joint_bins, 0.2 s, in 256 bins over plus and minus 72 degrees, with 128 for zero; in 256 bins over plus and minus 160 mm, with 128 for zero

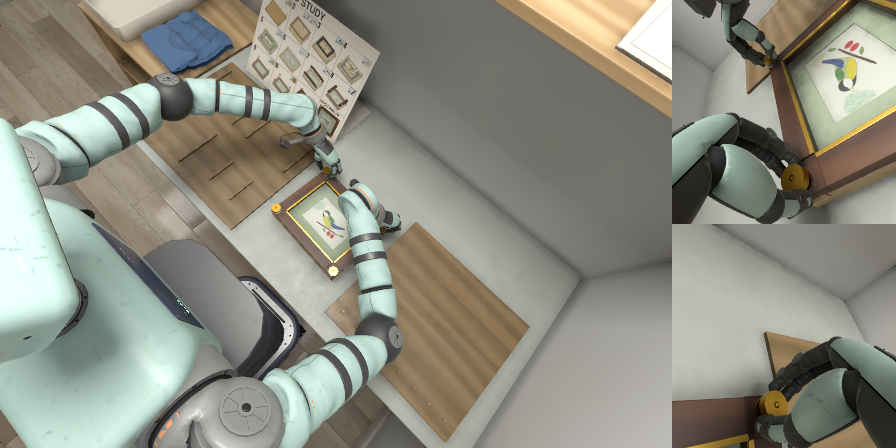R joints 49 28 -52 83 58 -122 141, 540 -170 55, 0 0 -100, 66 -75 0, 22, tips 13 21 105, 20 55 106, 6 56 106. L joints 68 32 -74 58 122 -55 -40, 560 66 55, 0 1 -100, -19 98 1, 21, tips 13 -23 105, 21 -56 106, 5 -57 106. Torso joints 300. Base. Camera 183 -228 871, 31 18 -93, 68 -73 8

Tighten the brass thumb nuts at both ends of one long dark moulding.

129 142 119 140 120 158 94 86 128 125 128 128 129 128 128 129 128 135 136 110 147 97 156 179 82 128 130 128 127 126 128 128 126 128 127 128 128 128
